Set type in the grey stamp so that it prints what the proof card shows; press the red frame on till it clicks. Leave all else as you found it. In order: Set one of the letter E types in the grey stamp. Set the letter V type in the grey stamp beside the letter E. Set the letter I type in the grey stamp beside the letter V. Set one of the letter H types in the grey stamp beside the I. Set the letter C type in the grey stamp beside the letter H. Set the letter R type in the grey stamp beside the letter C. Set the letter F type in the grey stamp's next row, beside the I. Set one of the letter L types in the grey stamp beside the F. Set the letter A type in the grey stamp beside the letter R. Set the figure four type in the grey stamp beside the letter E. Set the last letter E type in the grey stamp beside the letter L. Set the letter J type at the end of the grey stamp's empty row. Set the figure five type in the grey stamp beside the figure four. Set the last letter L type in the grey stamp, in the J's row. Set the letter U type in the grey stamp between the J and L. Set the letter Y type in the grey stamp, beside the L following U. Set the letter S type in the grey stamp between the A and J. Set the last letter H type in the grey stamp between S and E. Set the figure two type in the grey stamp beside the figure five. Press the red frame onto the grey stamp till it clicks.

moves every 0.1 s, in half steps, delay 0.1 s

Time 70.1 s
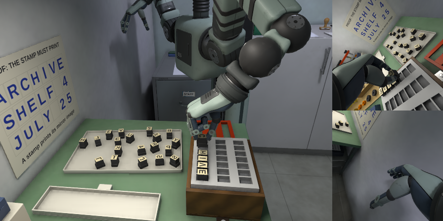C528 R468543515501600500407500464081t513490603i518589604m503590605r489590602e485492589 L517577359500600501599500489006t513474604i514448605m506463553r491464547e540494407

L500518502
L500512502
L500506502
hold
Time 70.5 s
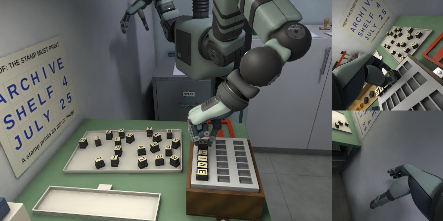C528 R467544516501600500407501464081t513490603i518589604m503590605r489590602e485492589 L518580359500600501599500487006t513474604i514448605m506463553r491464547e540496404

Lt502488496
hold
hold
hold
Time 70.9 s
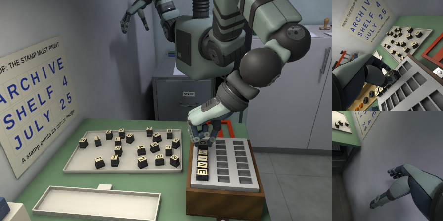C528 R468544516501600500407500464081t513490603i518589604m503590605r489590602e485492589 L518581359500600501599500487006t513474604i514448605m506463553r491464547e540496404

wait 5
L501498504
hold
L501498504
hold
hold
L503498504498506500500
L505498503498508500500
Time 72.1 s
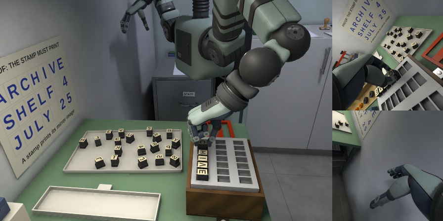C528 R467544516501600500407500464081t513490603i518589604m503590605r489590602e485492589 L517581360500600501599500487006t513474604i514448605m506463553r491464547e540496404

L505498503498506500500
hold
L500502502
L500504502
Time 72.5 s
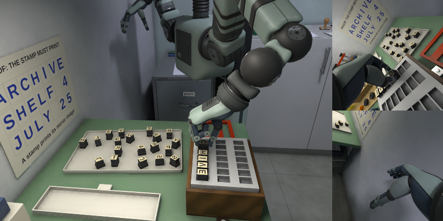C528 R468544515501600500407500464081t513490603i518589604m503590605r489590602e485492589 L518581360500600500599500483006t513474604i514448605m506463553r491464547e540496404

L500506502
L501506504
L501504504
hold
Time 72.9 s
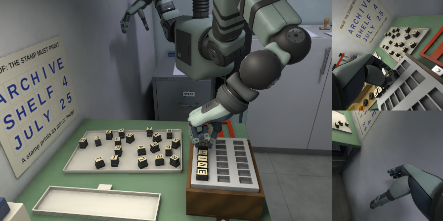C528 R467543516501600500407500464081t513490603i518589604m503590605r489590602e485492589 L518582360500600499599500483006t513474604i514448605m506463553r491464547e539497403

hold
L502506502t503481494i502518493r500500501
L502508502t504473489i504526488
L502510502t504472488
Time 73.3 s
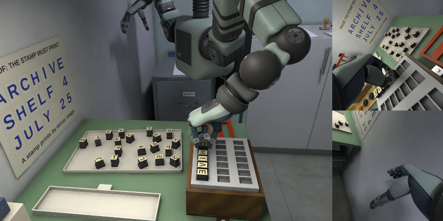C528 R468544516501600500407500464081t513490603i518589604m503590605r489590602e485492589 L518582360500600499599500483006t513474604i513448605m506463553r491464547e539497403

L502514502i506527487
L503518504i505527487r500500499
L503520504
L502516502
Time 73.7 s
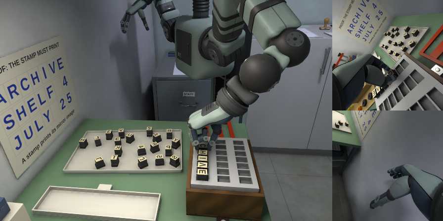C528 R468544516501600500407500464081t513490603i518589604m503590605r489590602e485492589 L518584360500600499599500483005t514473604i513448605m506463553r491464548e539498402

L502514502t504474489i505526488
hold
hold
L500508502t501487496i502513496
L500504502500500500500t500499500i500501500
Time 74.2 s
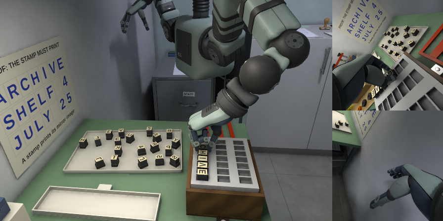C528 R468544516501600500407500464081t513490603i518589604m503590605r489590602e485492589 L518584360500600499598500483005t513473604i513448605m506463553r491464547e539498402

L500502502t500501500i500499500
L503500504
Lt500500499i500499500
L502498502i500499500
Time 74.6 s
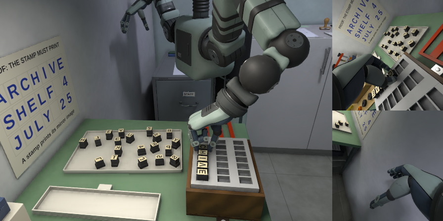C528 R467544516501600500407501464081t513490603i518589604m503590605r489590602e485492589 L518584360500600499598500483008t513476604i513446605m506463553r491464547e539498403

L502488502t500504500i500495500
L501476504t500509500i500491499m500502503r500501504
L492464512500494500500i500493500m500500505
L482460522500486500500t500504500m499499506r500501505
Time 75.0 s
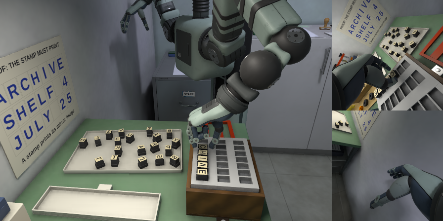C528 R468543515501600500407500464081t513490603i518589604m503590605r489590602e485492589 L518581360500600499599500483017t513481604i513440605m506464555r492465549e539497404

L462472537500474500500m499500505r500501505
L444490551500460500500m500500504r500501504
L427504566500448502500
L418516576502440502500m500500502r500500501
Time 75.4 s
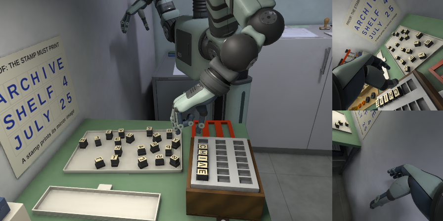C528 R468543516501600500407500464081t513490603i518589604m503590605r489590602e485492589 L508577368500600499600500507020t513484604i513438605m505464561r492466554e532490415

L420534575502442500500r500500501
L429550568502448500500
L448560550500460502500e417532558
L465558533500474502500e432536531
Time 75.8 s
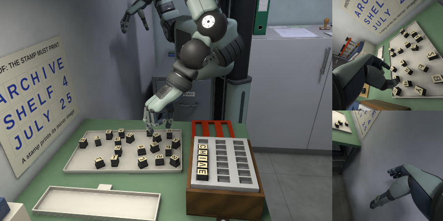C528 R467544516501600500407501464081t513490603i518589604m503590605r489590602e485492589 L492585383501600500589499546020t513483604i513438605m505464562r492466555e513489435

L483544517500486502500
L495526507
L502512502
L502502500500500500500
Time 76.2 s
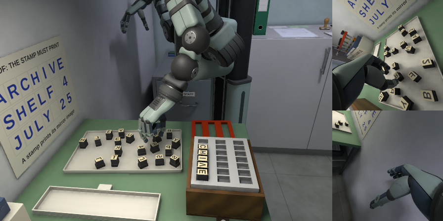C528 R467544516501600500407501464081t513490603i518589604m503590605r489590602e485492589 L488594386500600500584500554020t513483604i513438605m505464562r492466556e504494439

hold
hold
hold
hold
L502500500
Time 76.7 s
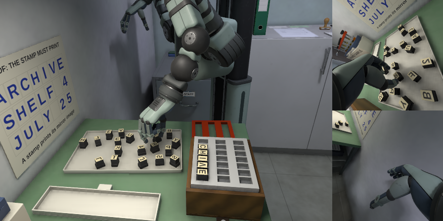C528 R467544516501600500407500464081t513490603i518589604m503590605r489590602e485492589 L488594386500600500584500554020t513483604i513438605m505464562r492466556e503495438

L502500498
hold
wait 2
Lt500498501i500504500
Lt500497500i500505499
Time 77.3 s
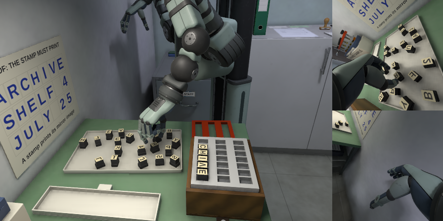C528 R467544516501600500407500464081t513490603i518589604m503590605r489590602e485492589 L488594386500600500584500554020t513483604i513438605m505464562r492466556e503495438

Lt501485497i502515496m500500498r500500498
Lt500498500i500501500m500499500r500499500
Lt500493499i500506499m500500499r500500499
Lt499506501i499494502m500500501r500500501
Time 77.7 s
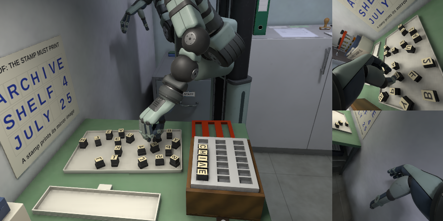C528 R467544516501600500407500464081t513490603i518589604m503590605r489590602e485492589 L488594386500600500584500554007t513475603i514447604m505464561r492466555e503495438

hold
hold
hold
hold
hold
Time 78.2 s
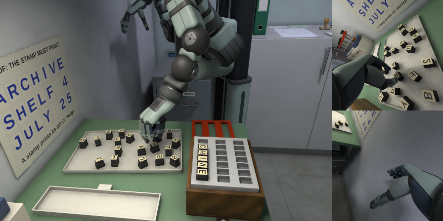C528 R467544516501600500407500464081t513490603i518589604m503590605r489590602e485492589 L488594386500600500584500554015t512480604i513442606m505464562r492466555e503495438

L504510501
L506522501
L504528501
L502524500
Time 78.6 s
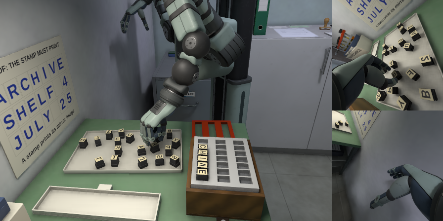C528 R467544516501600500407500464081t513490603i518589604m503590605r489590602e485492589 L489597386500600500584500554015t512480604i513442606m505463562r492466555e503496436

L502514502
L502504502
hold
hold
hold
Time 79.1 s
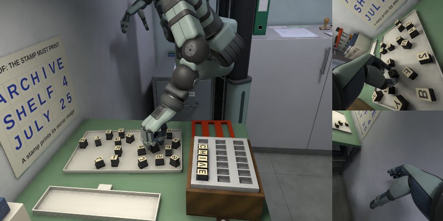C528 R467544516501600500407500464081t513490603i518589604m503590605r489590602e485492589 L489600386500600500584500554015t512480604i513442606m505463562r492466555e502498433

Le519488491
Le540474483
L502498500e551472477
Lt500499500i499502500e549476477
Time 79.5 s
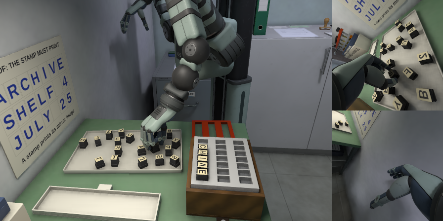C528 R467544516501600500407501464081t513490603i518589604m503590605r489590602e485492589 L489600386500600500584500554015t512480604i513442606m505463562r492466555e506495431

Lt501495500i500505500
L500498500500498500500t500494500i500506500
Lt500496500i500506500
Lt500497500i500505500
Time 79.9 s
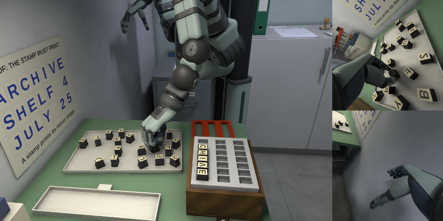C528 R467544516501600500407500464081t513490603i518589604m503590605r489590602e485492589 L489600386500600500584500554009t513476604i513446606m505464562r492466555e512492429

L502500502t500499500i500504499
L502498502t501494498i501507497m500500499r500500499
L502490502t501490497i502510496m500500497r500500497
L502478500t501488497i502510497
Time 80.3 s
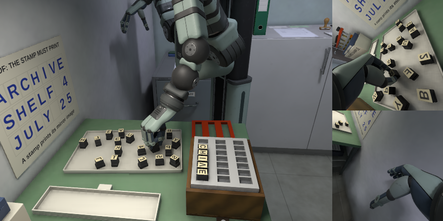C528 R467544516501600500407500464081t513490603i518589604m503590605r489590602e485492589 L489599386500600500584500554007t513476604i513449605m505463562r492466555e512492429

L504456497500496502500m500500497r500500498
L505434495500488500500i501510497m500500497r500500498
L510420488500472500500t501490497r500500498
L513414479500458500500m500500497r500500498
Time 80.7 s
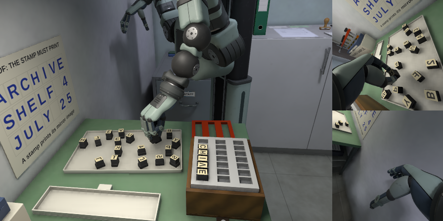C528 R468544516501600500407500464081t513490603i518589604m503590605r489590602e485492589 L489589385500600500580500560006t513475604i513449605m505463558r492466552e515487436

L515430473500444500500
L519450470500436500500m500500498r500500498e488504569
L526474473500430500500m500500498e481512550
L530490476500428502500e478514536
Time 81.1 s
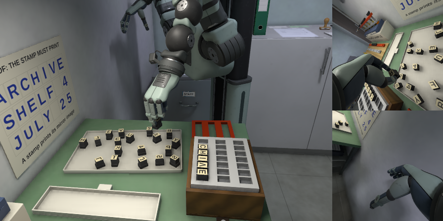C528 R467544516501600500407500464081t513490603i518589604m503590605r489590602e485492589 L493576379500600500549500587007t513475604i513449605m505463555r492466549e515485453

L533498478500428500500m500499498r500499498e479514520
L533500480502430500500e489508504
L533500482500430502500e485508497
L533502482500428502500e484508489
